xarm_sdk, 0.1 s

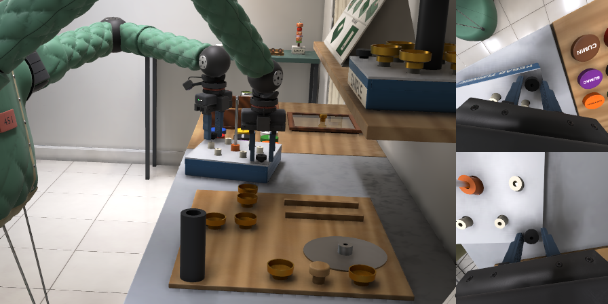R 713 225 68, 0 1 -100, 100 2 0, 37. L 571 429 69, 0 1 -100, 60 80 1, 36. Base. Camera 712 -1441 547, -5 96 -27, 100 6 3
right.set_servo_cartesian([713.2, 224.6, 68.1, 179.9, -0.5, 91.4])
right.set_gripper_position(282)
left.set_servo_cartesian([571.5, 428.8, 69.0, 179.7, -0.1, 142.9])
left.set_gripper_position(277)
base.move(0.0, 0.0, 0.0)

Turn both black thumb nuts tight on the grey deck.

right.set_servo_cartesian([712.3, 225.5, 68.3, 180.0, -0.4, 93.9])
left.set_servo_cartesian([570.8, 428.6, 69.0, 179.8, -0.1, 145.4])
left.set_gripper_position(323)
